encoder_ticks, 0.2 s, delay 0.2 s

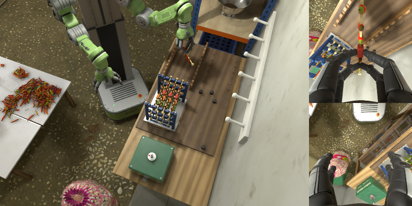R joints -11 -30 91 57 105 165 26, 441 -127 255, 0 0 -100, 0 100 0, 126, tips 18 -74 147, 18 74 147, -18 74 147, -18 -74 147. L joints 34 -29 71 93 116 165 -13, 409 367 289, 32 1 -95, 0 100 1, 8, tips 18 11 146, 18 -13 146, -18 -6 144, -18 5 144. Torso joints 803. Base. Camera 1180 -143 1373, -42 17 -89, 38 92 -1
1921,1707,3088,2695,3238,3925,2342,126,18,-74,147,18,74,147,-18,74,147,-18,-74,147,2435,1715,2852,3108,3366,3926,1903,8,18,11,146,18,-13,146,-18,-6,144,-18,5,144,803,0,0,2048

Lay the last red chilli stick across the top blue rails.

1922,1706,3088,2695,3239,3926,2341,126,18,-74,147,18,74,147,-18,74,147,-18,-74,147,2251,1790,2923,2967,3367,3926,1910,0,18,-2,140,18,6,137,-18,5,138,-18,-6,138,803,0,0,2048
